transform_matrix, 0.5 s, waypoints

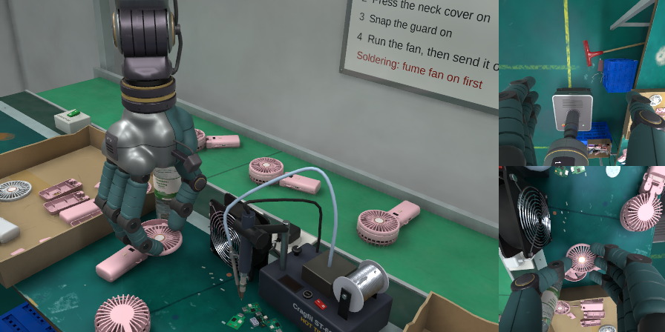R 135 -664 80, 0 0 -100, 10 99 0, 50, tips 0 -37 231, 37 30 233, 0 41 236, -37 30 233. L 744 -122 304, 0 0 -100, 0 -100 0, 202, tips 0 120 232, 37 -117 234, 0 -117 234, -37 -117 234. Camera -464 -213 607, 57 -66 -48, -75 -67 3
right matrix: -0.995 0.101 0.000 0.135 0.101 0.995 -0.003 -0.664 0.000 -0.003 -1.000 0.080; gripper: 0.050; thumb: 0.000 -0.037 0.231; index: 0.037 0.030 0.233; middle: 0.000 0.041 0.236; ring: -0.037 0.030 0.233
left matrix: 1.000 0.000 -0.002 0.744 0.000 -1.000 0.002 -0.122 -0.002 -0.002 -1.000 0.304; gripper: 0.202; thumb: 0.000 0.120 0.232; index: 0.037 -0.117 0.234; middle: 0.000 -0.117 0.234; ring: -0.037 -0.117 0.234

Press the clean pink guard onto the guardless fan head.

right matrix: -0.892 0.451 -0.004 0.166 0.451 0.892 -0.001 -0.676 0.003 -0.003 -1.000 0.091; gripper: 0.035; thumb: 0.000 -0.027 0.228; index: 0.037 0.029 0.233; middle: 0.000 0.031 0.233
left matrix: 1.000 0.000 -0.001 0.743 0.000 -1.000 0.001 -0.121 -0.001 -0.001 -1.000 0.304
